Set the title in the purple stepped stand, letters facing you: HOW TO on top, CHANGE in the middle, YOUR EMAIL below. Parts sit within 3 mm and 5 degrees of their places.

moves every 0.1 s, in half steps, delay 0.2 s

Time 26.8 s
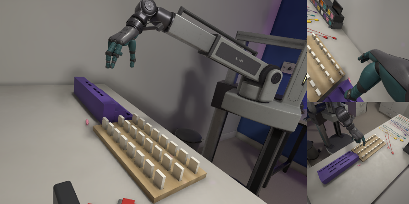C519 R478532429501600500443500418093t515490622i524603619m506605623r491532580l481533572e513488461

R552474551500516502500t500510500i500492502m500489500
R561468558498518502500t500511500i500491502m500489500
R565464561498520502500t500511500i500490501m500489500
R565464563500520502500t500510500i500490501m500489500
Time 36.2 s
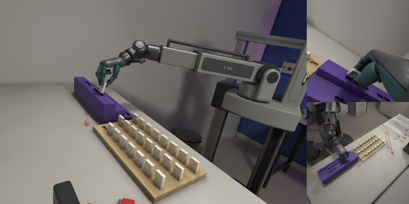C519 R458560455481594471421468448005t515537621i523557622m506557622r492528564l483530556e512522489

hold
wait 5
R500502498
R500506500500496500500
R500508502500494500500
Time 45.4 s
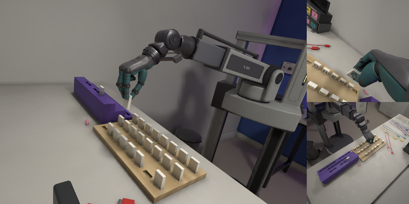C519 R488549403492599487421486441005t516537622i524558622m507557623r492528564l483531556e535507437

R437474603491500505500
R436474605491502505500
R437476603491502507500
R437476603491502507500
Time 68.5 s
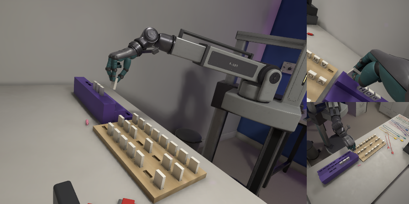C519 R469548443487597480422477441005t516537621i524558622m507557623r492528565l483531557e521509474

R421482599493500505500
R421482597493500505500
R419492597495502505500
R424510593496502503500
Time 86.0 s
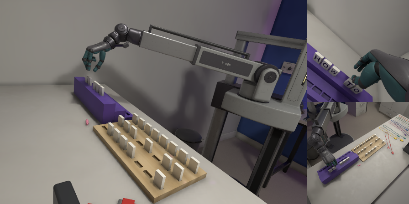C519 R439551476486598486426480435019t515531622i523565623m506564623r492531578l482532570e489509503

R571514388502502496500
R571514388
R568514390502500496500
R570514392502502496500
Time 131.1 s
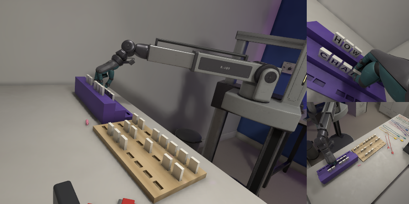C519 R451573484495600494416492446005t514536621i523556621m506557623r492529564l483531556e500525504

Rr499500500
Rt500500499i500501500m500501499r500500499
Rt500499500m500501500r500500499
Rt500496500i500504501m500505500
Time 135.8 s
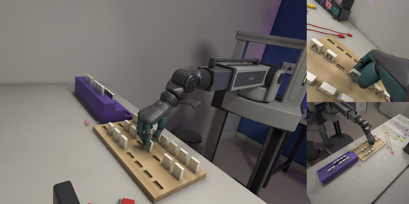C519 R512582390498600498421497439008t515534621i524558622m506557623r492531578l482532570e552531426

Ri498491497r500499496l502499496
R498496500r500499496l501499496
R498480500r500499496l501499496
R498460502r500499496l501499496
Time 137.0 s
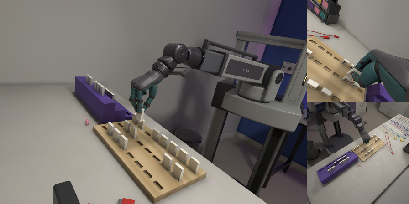C519 R499562409496600494421493439005t515537621i523557622m506556623r492528567l483530558e542515444

R435478603491502505500
R435478603493502507500
R435478603491502507500
R435478603491500507500
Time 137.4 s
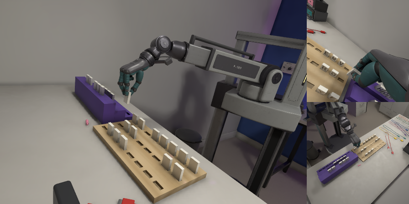C519 R485557432492599487421486441005t515537621i523557622m506556623r492528565l483531557e532513465

R435478601491500505500
R435478603491502505500
R435478603493502507500
R435478601493502505500
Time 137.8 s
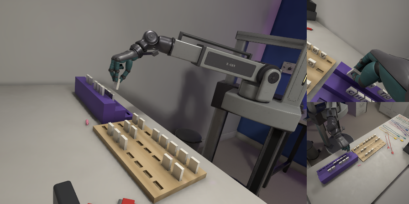C519 R470552455488597480421478442005t515537621i523557622m506556623r492528565l483531557e520511487

R435480601493502505500t500515494r500501498l501500500
R437488599493502505500
R445520586494502503500
R455556567496500503500
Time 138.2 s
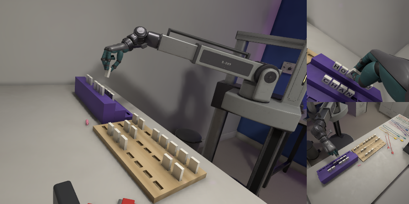C519 R455547479483595474422471445005t515537621i523557622m506556623r492528565l483531557e508509508

R475582535
R493590509
R500574498
R501550496
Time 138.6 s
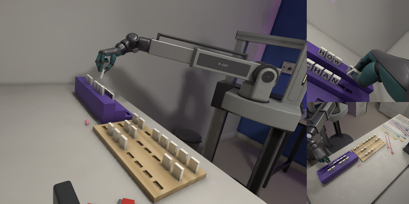C519 R446557493481594471422468446005t514537621i523557622m506557623r492529564l483531556e499519522

R501526496
hold
hold
R500500498
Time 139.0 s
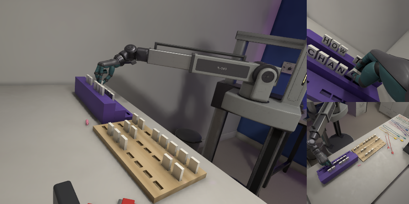C519 R446569494481594471422467446005t514537621i523557622m506557623r492529564l483531556e499530522

R500500498
hold
R501498496
R502498496
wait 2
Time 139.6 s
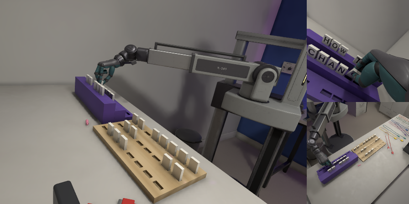C519 R446569493481594471422468446005t514537621i523557622m506557623r492529564l483531556e499530522

hold
R501502496498502500500
R502506496496504498500
R504508497
R504506499500502500500
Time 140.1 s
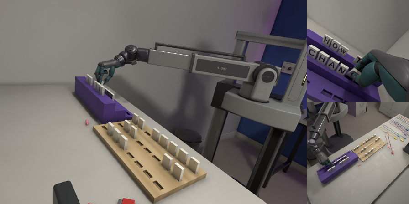C519 R446569493481594470421467447005t514537621i523557622m506557623r492529564l483531556e500530522

R502504500
R502504502
R500502502502500498500t502514495m500491496
R496502499505500493500
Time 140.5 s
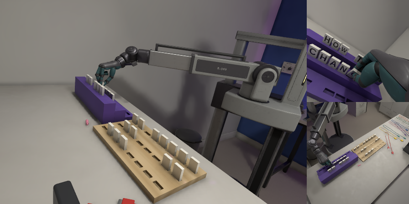C519 R447571494481593470421467449005t514537621i523557622m506557623r492529564l483531556e501531522

R495504495509498489500
R493504489518496488500
R494504487522498487500
R494506487522500489500
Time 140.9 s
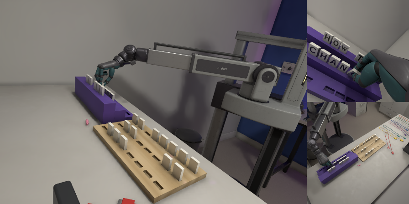C519 R447572494487596475420475446005t514536622i523556621m507556623r492529564l483531556e498530521

R494506487519498490500
R495506489517498494500
R499506490512500498500t502516494
R501504492508500499500
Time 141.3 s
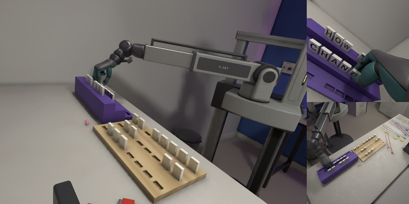C519 R445573492495600491419491442005t515536622i523556621m507556623r492529564l483531556e493525513

hold
hold
R500500498
hold
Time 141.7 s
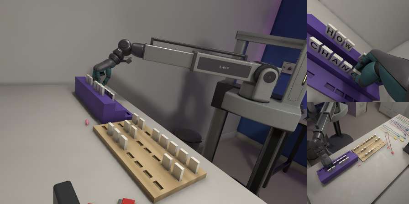C519 R446573491496600495419494442005t515536622i523556621m507556623r492529564l483531556e493524511

hold
hold
R500502498493500511500t501514495i500495499m499493497
R502504498485500520500t501506498i500498499m499497498r500500499
R504504499488500515500t500499500i499500500m500501500r500499500
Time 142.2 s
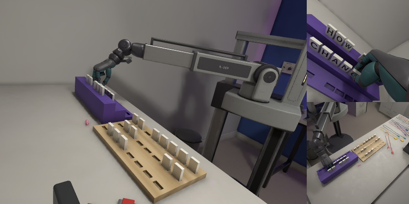C519 R446573491496600495419494442005t515536622i523556621m507556623r492529564l483531556e493524511

Ri499500500r499500500
Rt500499500i500501500r500501500
Rt500499500m500501500r500501500
Rt500498500i500502501m500503500
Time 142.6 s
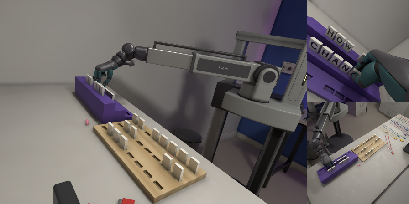C519 R446574491486598487420481443008t514534622i522557622m507557623r492528565l483531556e497528514

R500486498t501495500i500506501m500507500r500500502l500500502
R500464498t501496500r499501505l499500508
R503436494t501498500i501504501r499501506l499500506
R506410485502500498500i501502500r499501506l500500506
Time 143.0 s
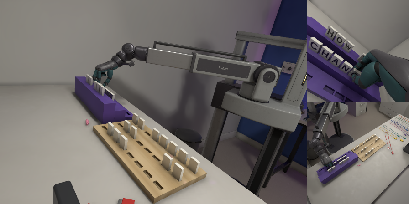C519 R446571491486598487420481443016t515531622i523561623m507562623r493529566l483531558e497525514

R518412454502500496500t500501500r499502504l500501506
R537440416502500496500m499500500r500501503
R548474391502500496500r500501503l500502505
R551500382502498496500l500501502
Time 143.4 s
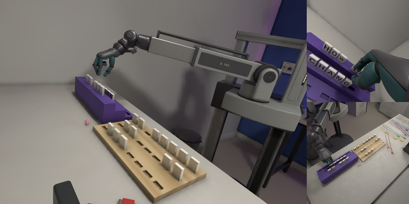C519 R448556487487598488420483443020t515530622i524564623m507565623r491531573l482530565e499512509

R552516378502498496500r500500502l500501502
R552522380504498497500l500501502
R554522378504498497500
R554520380502498496500
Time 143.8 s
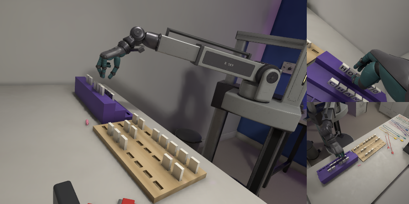C519 R459554462490599491420486442019t515530622i524564623m506565623r492532577l482532569e508510488

R554520380502498496500
R552522378502498496500
R552522380502498496500
R553522382502498496500
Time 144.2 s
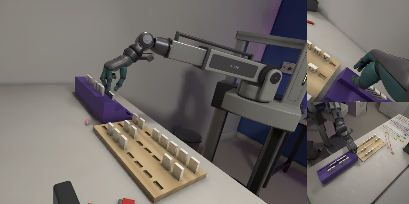C519 R471559435493600494420490441019t515530622i524564623m506565623r492532578l482532570e518513464

R551520382502500496500
R552520380501500496500
R548530391501498496500
R542546407
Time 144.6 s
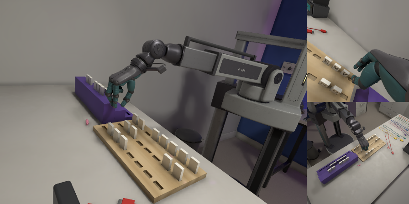C519 R484564405496600497420495440019t515530622i524564623m506565623r492532578l482532570e529517436

R526552439500500498500
R509550475
R501536496
hold
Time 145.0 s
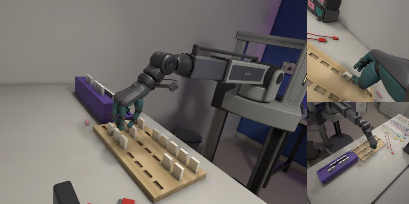C519 R492574388497600498420497439019t515530622i524564623m506565623r492532578l482532570e533525423

R500502500
hold
hold
R498500500
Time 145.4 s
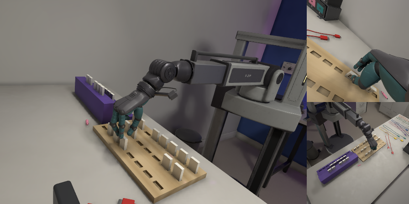C519 R492577388498600497421496439019t515530622i524564623m506565623r492532578l482532570e533527424

hold
R496500501
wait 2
R500504500i500499500
R500512500t500504500i500495499m500496500
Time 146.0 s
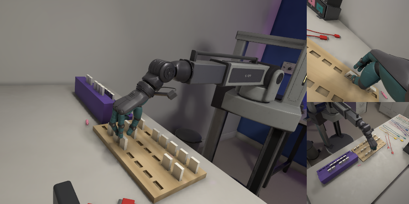C519 R491577389498600497421496439019t515530622i524564623m506565623r492532578l482532570e533527424

R498522500t500505500i500493499m500495500
R498524500i500495499m500495500
R500520500t500504500m500495500
R500512500t500504500i500496499m500495500
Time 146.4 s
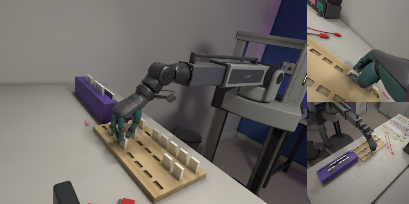C519 R491581389498600497421496439010t515535622i524558622m506560623r492532578l482532570e533530424

Rt500499500i500495499m500495500
Rt500504499i499498500m500498499
Rt501512495i499497499m500496497r500499497l501499498
Rt502520492i498495498m500494496r500499496l501499496
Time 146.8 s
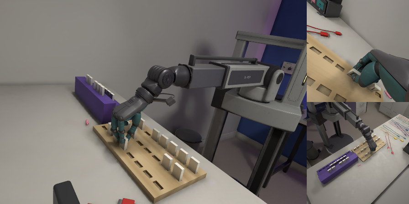C519 R491582389498600497421496439008t515534623i524556621m506556624r492532578l482532570e533531424

Ri498492498m499492496r500499496l502499496
Rm499491496r500499496l502500496
Rt502516493i499491497r500499496l502500496
R500496498r500499496l501499496
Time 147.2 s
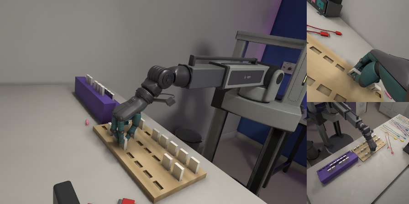C519 R491582389498600497421496439005t515537621i523557622m506557623r492531574l483531566e533531424

R500478500r500499496l500499496
R498456502r500499496l500499496
R495428507r500499496
R490408519r500499496l501500498
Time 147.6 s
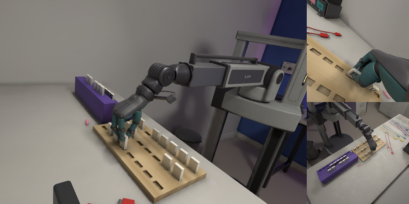C519 R491579389498600497421496439005t515537621i524557622m506557623r492529570l483530561e533530424

R475414551r500500496l500501498
R461434586496500501500
R452456607494500503500
R447472614493502505500r500500497
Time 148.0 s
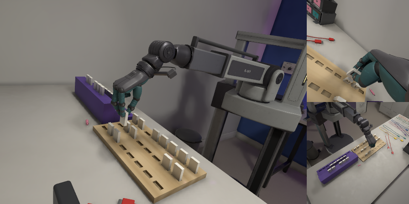C519 R486559400497600496420495440005t515537621i524557622m506557623r492529565l483531557e529512434

R447478616493502505500
R447480616491502505500
R447482614491502505500
R447480616491502505500
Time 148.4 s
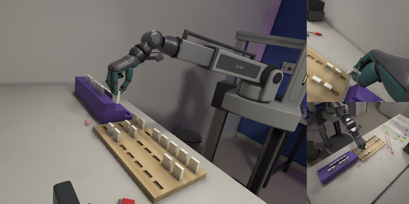C519 R476554423494599490420489441005t515537621i524557622m506557623r492529564l483531556e523510452

R447480616491502505500
R447480614491502507500
R447480614491504507500
R449482615493504505500
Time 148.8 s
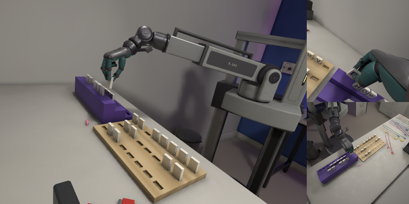C519 R464549449489598483420481443005t515537621i524557622m506557623r492529564l483531556e515508477

R447480614493502505500
R447480614491502505500
R447484614493502505500
R450494611493502505500
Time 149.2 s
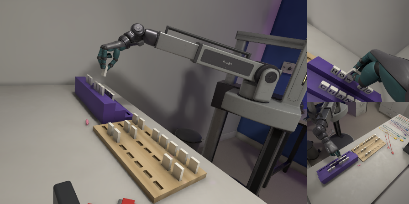C519 R452545475485596476420474446005t515537621i524557622m506557623r492529564l483531556e506507500

R456530595494502503500
R465568572496502503500
R481592538
R495598509
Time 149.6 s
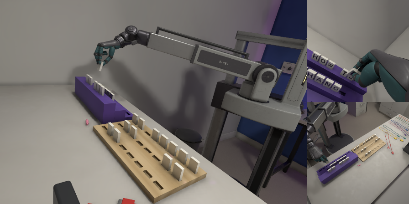C519 R441551499481594471420468449005t515537621i524557622m506557623r492529564l483531556e495514526

R500580498
R501554496
R501528496
hold
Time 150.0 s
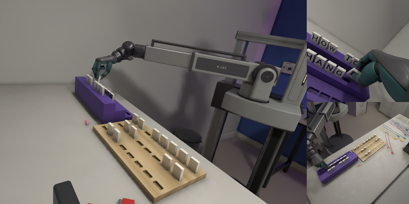C519 R440567501481594471420468449005t515537621i524557622m506557623r492529564l483531556e494527528

hold
R500498498
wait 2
R502498496
R503498494
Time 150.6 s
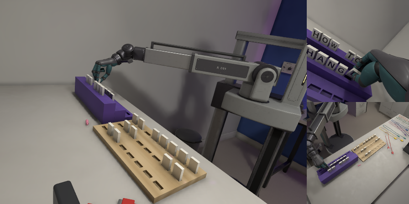C519 R440569501481594471420468449005t515537621i524557622m506557623r492529564l483531556e495530528

hold
hold
hold
R500502498
R502506498498500500500
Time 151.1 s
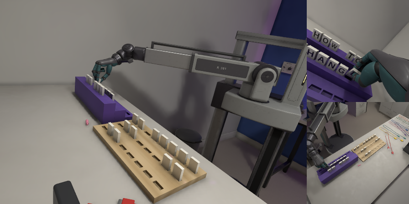C519 R441569501481594471420468449005t515537621i524557622m506557623r492529564l483531556e495530527

R504508499
R504506501
R502504502
R502504502
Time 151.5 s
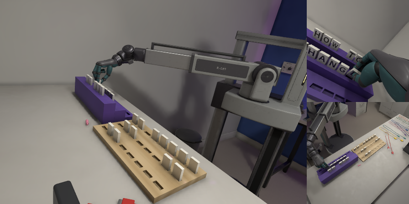C519 R441570501481593470420467449005t515537621i524557622m506557623r492529564l483531556e495531528

R500504500502500498500
R498502500505500493500
R495502495511498489500
R493504489518498488500
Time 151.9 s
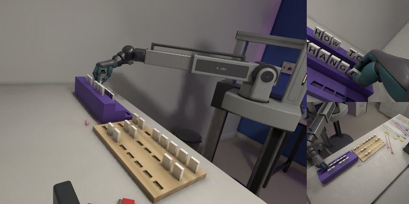C519 R442571502482594471420469449005t515537621i524557621m506557623r492529564l483531556e495532529

R494504487522498487500
R494504487522498489500
R494506487519498490500
R497506490517500494500
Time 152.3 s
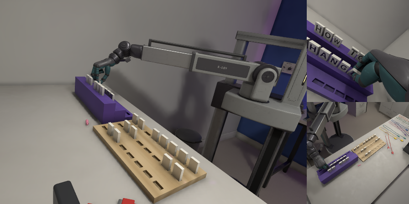C519 R440572500492599485419485444005t515537621i524557621m506557623r492529564l483531556e489526522

R497506490514500498500
hold
hold
R500502498
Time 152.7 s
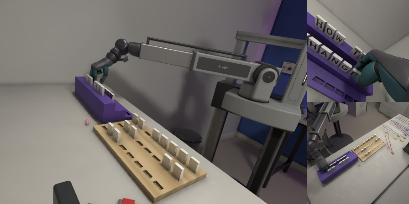C519 R440573499495600495418493443005t515537621i524557621m506557623r492529564l483531556e488525518

hold
R500502498498500502500t501512496i498493498m500493497
R502504498493500511500t500504499i499498500m500498499r500500499
R504504501488500519500t500499500i500501500m500501500r500499500
R504504501490500515500r499500500
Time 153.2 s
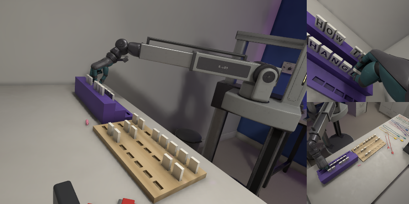C519 R440573499492599492419489443006t515537622i524557622m506557623r492529564l483531556e489526518

R500502498495500505500t500499500i501502500m500501500r500500499
Rt500499500i501503501r500501500
Rt500497500i501503500m500503500
Ri500501500
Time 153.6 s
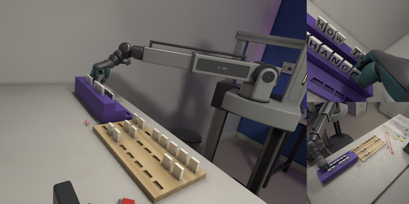C519 R440574499486598488420481443009t515535622i525559622m506559623r492528564l483531556e492528520

R500486498t500497500i500502500m500503500r500500502l500500502
R501466496i499502500m500503500r500500503l500500504
R512450483i499503500r499501510l500500509
R528442467502500498500t500499500m500502500l500501510
